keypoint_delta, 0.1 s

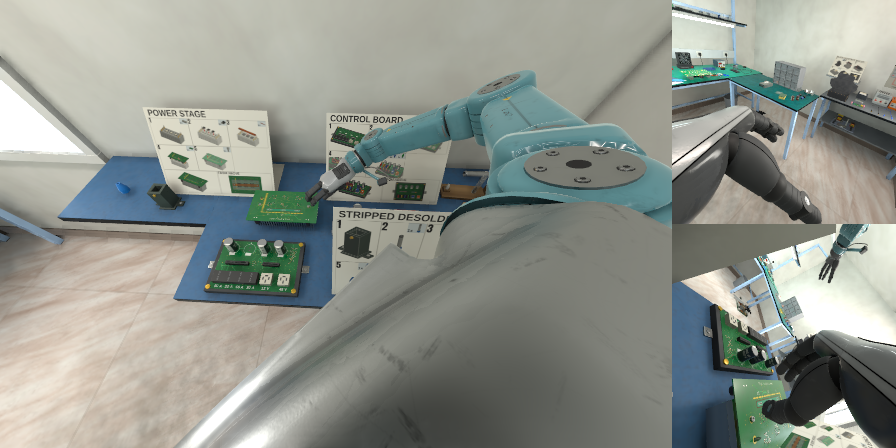R -50 518 439, -50 87 5, -68 -36 -65, 38, tips 15 20 124, 21 73 125, 4 74 125. L -478 264 0, -60 64 47, 62 0 79, 96, tips 15 12 123, 21 -106 124, 4 -106 125. Base. Head -44 56. Camera 1448, 0 83 56, 100 0 0

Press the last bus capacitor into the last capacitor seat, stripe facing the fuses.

R539502503498497504520512491t500500500m500499500 L500500500 B500500500
